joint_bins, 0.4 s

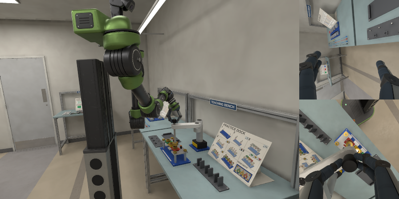R joints -70 41 64 -41 -104 -97, 357 328 1151, 0 0 -100, -91 41 0, 23, tips 0 -21 144, 12 19 145, -12 20 146. L joints 88 -12 135 0 -108 0, 93 631 1172, 3 81 -58, -2 -58 -82, 126, tips 0 75 145, 12 -74 147, -12 -74 147. Torso joints 839. Base. Camera 182 -848 1522, -1 99 -16, 100 0 -6

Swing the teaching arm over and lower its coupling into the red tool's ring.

128 127 126 128 130 130 17 128 128 128 128 128 128 128 128 128 128 128 128 128 128 128 255 128 128 128 128 128 128 128 128 128 128 128 128 128
